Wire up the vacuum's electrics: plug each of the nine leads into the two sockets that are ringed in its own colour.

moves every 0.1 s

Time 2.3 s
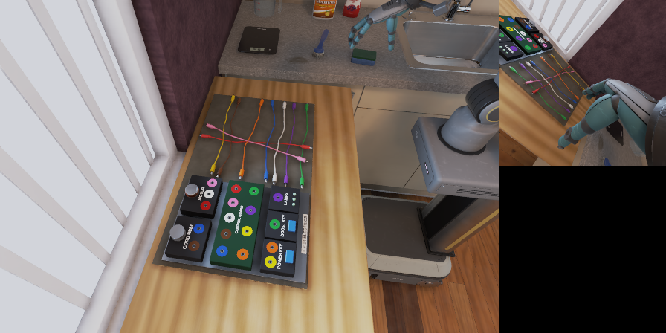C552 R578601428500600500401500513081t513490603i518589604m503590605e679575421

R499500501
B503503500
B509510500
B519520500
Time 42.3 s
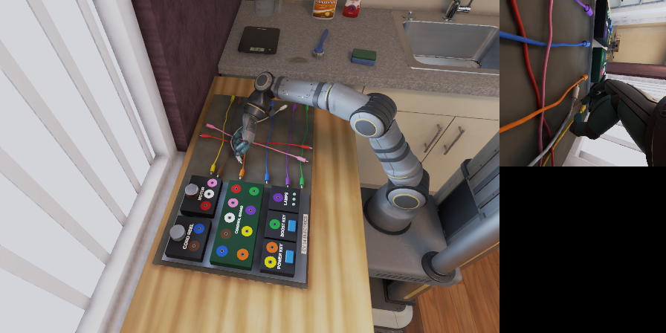C552 R486671400433574493511500401010t514523590i515556591m505536562e574622384

R511486502497505494500
R518478502495509489500
R521473501493511486500
R519475500492513484500
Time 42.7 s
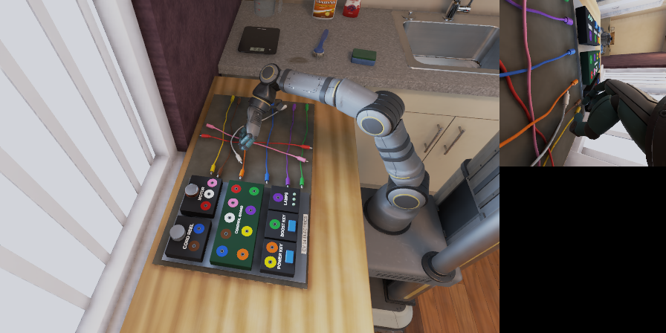C552 R492664401442581494501493400010t514523590i515556591m505536562e577619383

R514480499491513483500
R508486498491514483500
R505490498491514483500
R503492498492514483500
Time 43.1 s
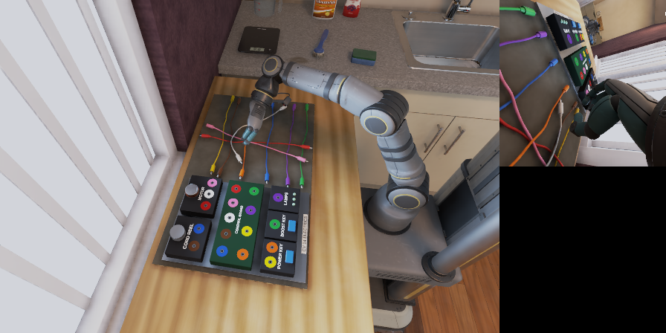C552 R496660400458590493483485403010t514523590i515556591m505536562e579618382

R503493498492514483500
R502493497492514483500
R502494497491514483500
R502494497491513483500
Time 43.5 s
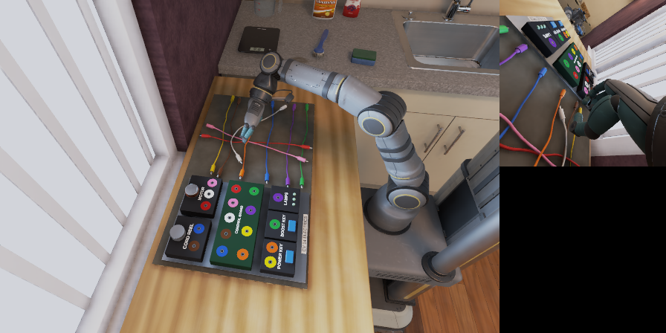C552 R497658399475596490464481409010t514523590i515556591m505536562e578619382

R501494497491513483500
R500495498491514483500
R499496498491514483500
R498497499492514483500
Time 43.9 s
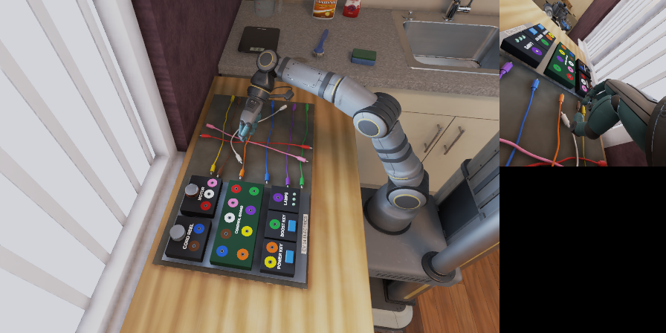C552 R498656398491598482447480418010t514523590i515556591m505536562e576620383

R497497499492514483500
R495499500492514483500
R492500501491514484500
R488503503491513484500
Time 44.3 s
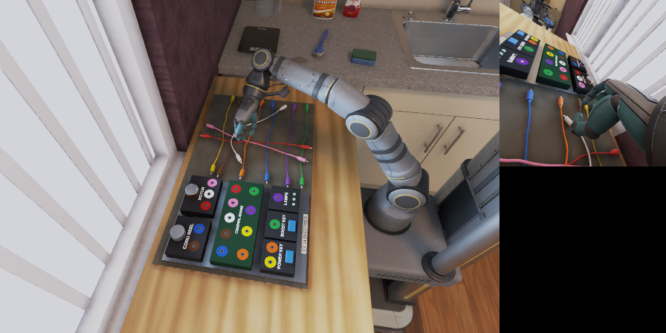C552 R496656398506596473431485429010t514523590i515556591m505536562e572623384

R484505505491514483500
R481507506491514483500
R481508506492514483500e477532517
R482508505492512485500e479534518
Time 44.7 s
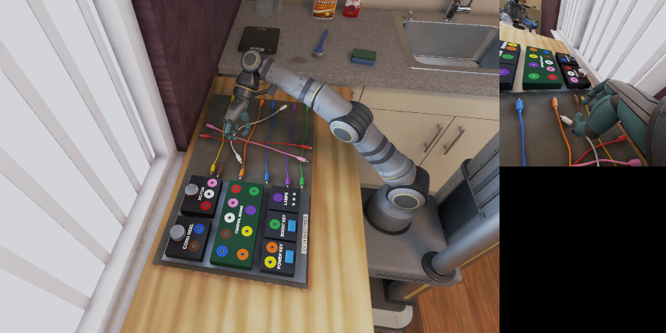C552 R491658399519590462419493442010t514523590i515556591m505536562e565632390

R485507505493511487500e481536520
R488505504494509490500e486537521
R492503503496506493500
hold
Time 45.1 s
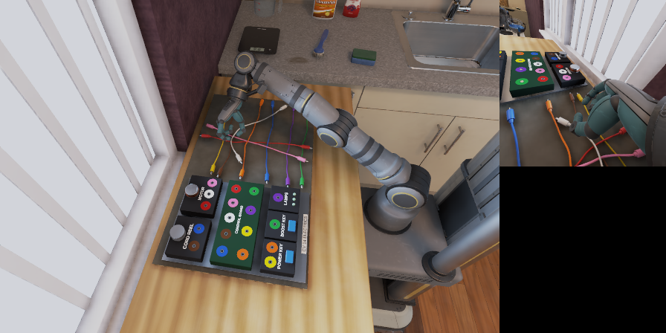C552 R487660400525585454413499450010t514523590i515556591m505536562e560644396

R499501501499502498500
R500500500
hold
hold
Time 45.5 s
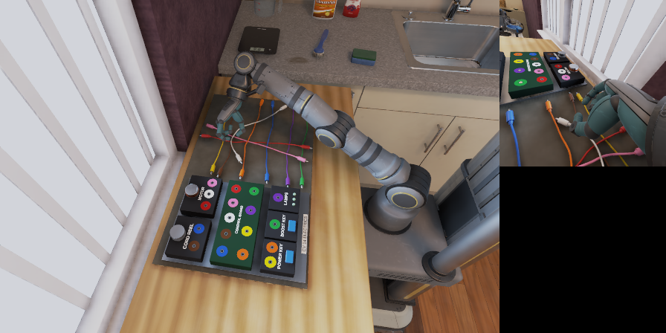C552 R487660400526585454413500451010t514523590i515556591m505536562e559647397

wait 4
R500499500
hold
hold
R501505498
R502513496
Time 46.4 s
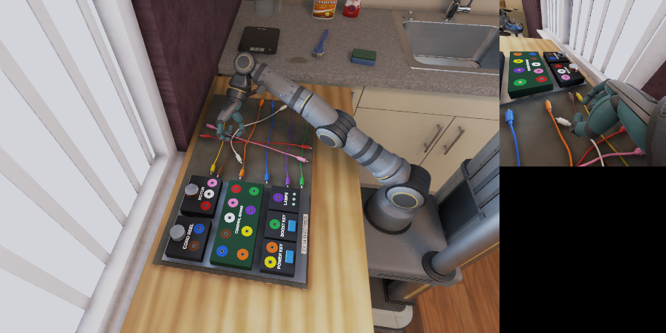C552 R487660400526585454413500451010t514523590i515556591m505536562e560646397

R505523493500501500500
R507530491
R508532489
R508531489
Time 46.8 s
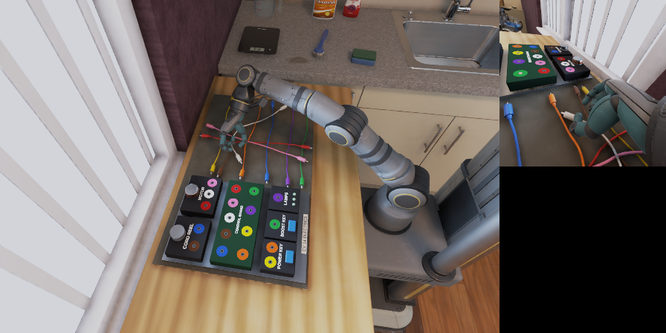C552 R489670397525585453412500452010t514523590i515556591m505536562e562635389

R506525491
R504519495
R502513498
R501508499500501500500
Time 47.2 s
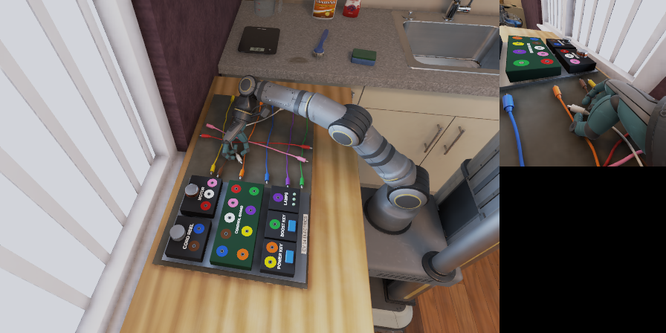C552 R490676395525585453412500452010t514523590i515556591m505536562e563632386

hold
R500502500
hold
hold
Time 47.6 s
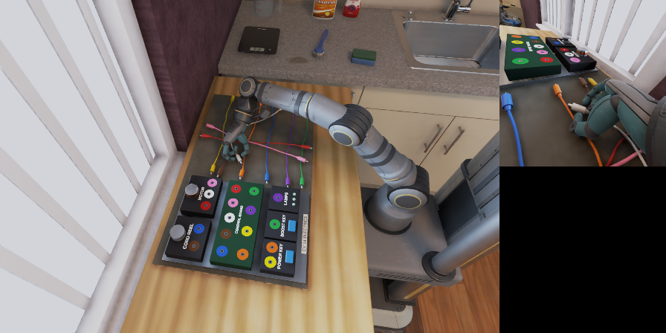C552 R490677395525585453412500453010t514523590i515556591m505536562e564632386

hold
hold
hold
hold
Rt500505500i500496500
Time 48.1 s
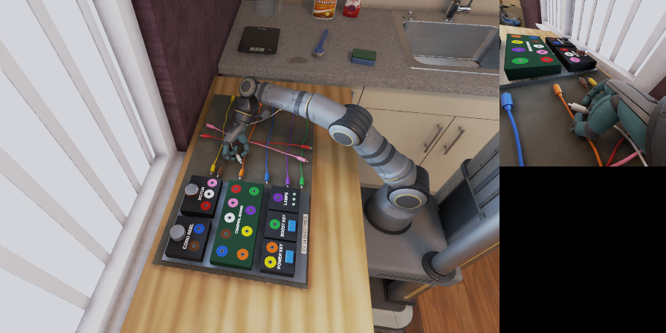C552 R490677395525585453412500453010t514523590i515556591m505536562e564632386

hold
Ri500496500
Ri500495500
hold
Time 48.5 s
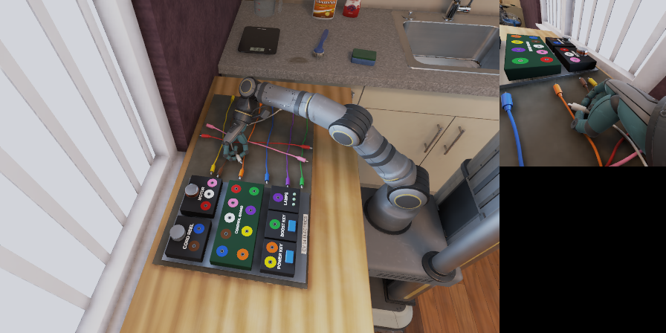C552 R490677395525585453412500453003t514528591i515551591m505536562e564632386

Rt500501500i500495500
Rt500498500i500499500
Rt501500499i501497499m500500499
Rt501504498i501495498m500500497
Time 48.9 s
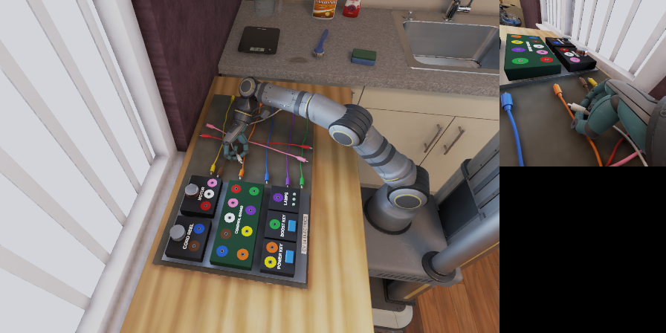C552 R490677395525585453412500453003t515527590i515549592m505536562e564632386

hold
Rm500500497
Rt500505498i500495498m500500497
hold
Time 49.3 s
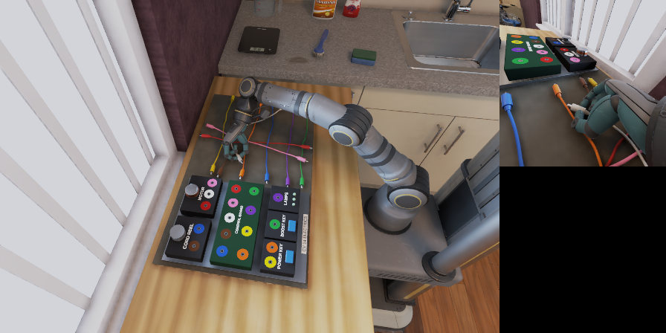C552 R490677395525585453412500453001t515528590i515548592m505536558e564632386

Ri501495498m500500497
hold
Rm500500497
hold
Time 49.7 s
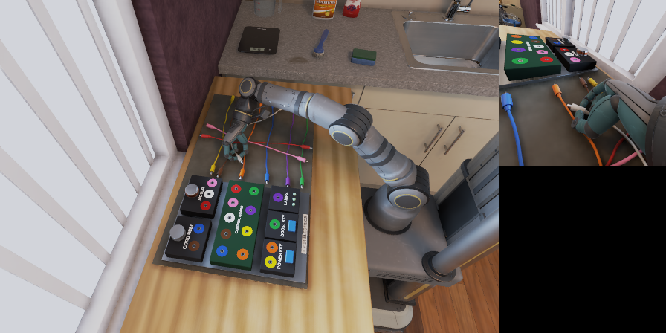C552 R490677395525585453412500453001t515528590i516548592m505536555e564632386

hold
Rt501505498m500501498
R500499500t501507497i501493496m500501499
R500496500t501510496i502490495
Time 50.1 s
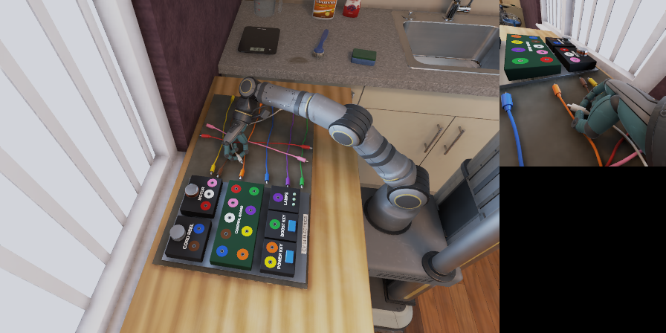C552 R490677395525585453412500453002t515528590i515548592m505537553e564632386

R500492500t501511495i502489494
R500487500t501507497i501493496m500501499
R500484500t501506497i499494496
R500484500
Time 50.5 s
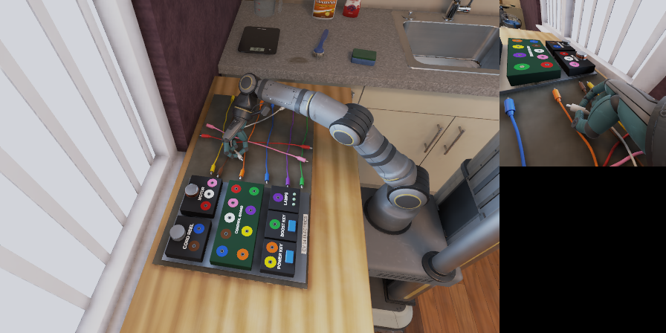C552 R490674395525585453412500453002t514528591i516547592m505538553e564631386

R500487501
R500492501
hold
hold
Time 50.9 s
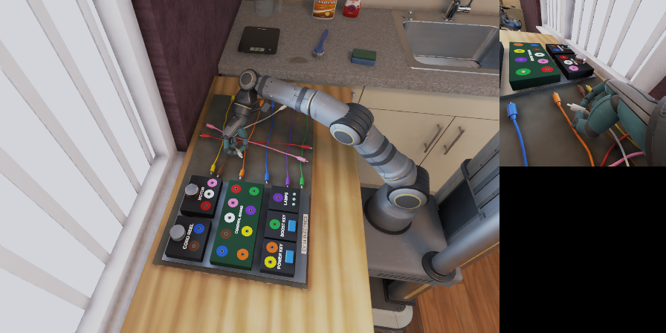C552 R490671395525585453412500453002t515528590i515547592m505538552e564631386

hold
hold
hold
R501489499504500502500
R501476498508499505500
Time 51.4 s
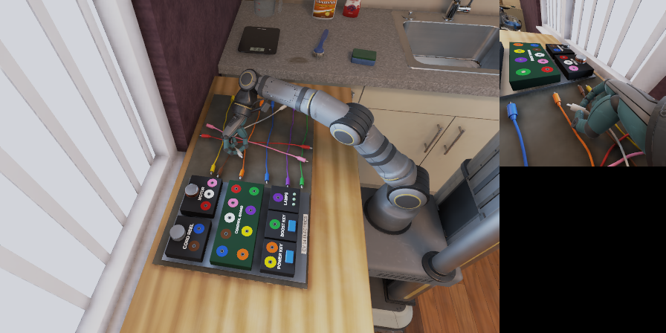C552 R490670395525585454412500453002t515528590i515547592m505538552e564631386

R502459496513499508500
R503448495517499510500
R503441494519499511500
R504439494520499512500
